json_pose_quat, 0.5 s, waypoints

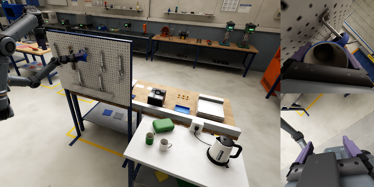R 390 41 846, 0 0 -100, 0 -100 0, 94. L 744 218 653, 76 -62 20, -59 -53 61, 94. Base. Camera 177 -1169 1158, 59 60 -55, 73 -68 4
{"right": {"position": [0.390, 0.041, 0.846], "rotation": [0.000, 1.000, 0.000, 0.000], "gripper": 0.094}, "left": {"position": [0.744, 0.218, 0.653], "rotation": [0.486, 0.634, -0.007, 0.601], "gripper": 0.094}, "base": [0.000, 0.000, 0.000]}

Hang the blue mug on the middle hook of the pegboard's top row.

{"left": {"position": [0.672, 0.238, 0.611], "rotation": [0.487, 0.634, -0.007, 0.601]}}
